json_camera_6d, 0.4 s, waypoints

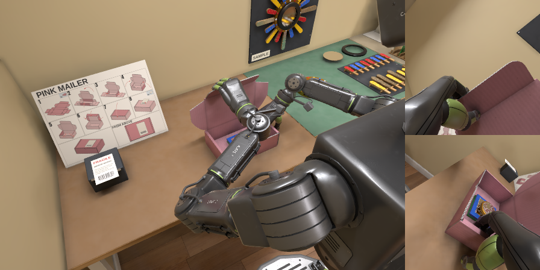R 259 -6 1078, 9 68 73, -91 36 -21, 42, tips 15 18 125, 21 76 125, 5 75 125, -12 76 122, -28 78 110. L 78 -157 945, -35 -17 92, 28 92 28, 0, tips 15 -37 124, 20 -51 124, 4 -51 125, -13 -52 123, -28 -59 109. Base. Camera 786, -8 -71 -70
{"right": {"position": [0.259, -0.006, 1.078], "rotation": [0.406, 0.645, -0.648, -0.909, 0.357, -0.214], "gripper": 0.042, "thumb": [0.015, 0.018, 0.125], "index": [0.021, 0.076, 0.125], "middle": [0.005, 0.075, 0.125], "ring": [-0.012, 0.076, 0.122], "little": [-0.028, 0.078, 0.110]}, "left": {"position": [0.078, -0.157, 0.945], "rotation": [0.892, -0.358, 0.275, 0.281, 0.917, 0.282], "gripper": 0.000, "thumb": [0.015, -0.037, 0.124], "index": [0.020, -0.051, 0.124], "middle": [0.004, -0.051, 0.125], "ring": [-0.013, -0.052, 0.123], "little": [-0.028, -0.059, 0.109]}, "base": [0.000, 0.000, 0.000]}

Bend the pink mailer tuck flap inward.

{"right": {"position": [0.260, 0.000, 1.082], "rotation": [0.404, 0.643, -0.650, -0.908, 0.367, -0.202], "gripper": 0.048, "thumb": [0.015, 0.018, 0.125], "index": [0.021, 0.086, 0.127], "middle": [0.005, 0.075, 0.125], "ring": [-0.012, 0.076, 0.122], "little": [-0.028, 0.078, 0.110]}, "left": {"position": [0.076, -0.149, 0.959], "rotation": [0.891, -0.364, 0.271, 0.123, 0.769, 0.627], "gripper": 0.000, "thumb": [0.018, -0.059, 0.116], "index": [0.020, -0.045, 0.122], "middle": [0.004, -0.045, 0.122], "ring": [-0.011, -0.044, 0.119], "little": [-0.028, -0.058, 0.108]}, "base": [0.000, 0.000, 0.000]}
